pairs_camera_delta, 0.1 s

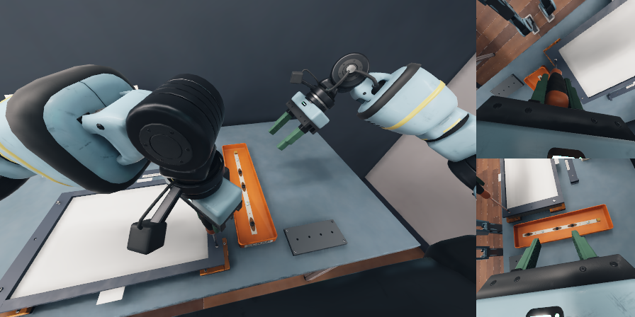R 113 -60 453, -64 62 46, -18 -70 69, 62. L -52 113 298, 0 71 70, -80 -43 43, 29. Base. Head -10 45. Camera 490, 0 -71 -70

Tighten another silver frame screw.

R: position x=+0 y=+0 z=+1 rotation rx=-0.1 ry=-0.1 rz=-0.1 | L: position x=-1 y=-6 z=-4 rotation rx=+0.5 ry=-7.1 rz=-7.0 grip=-29 | base forward=+0 left=+0 turn_left=+0.0
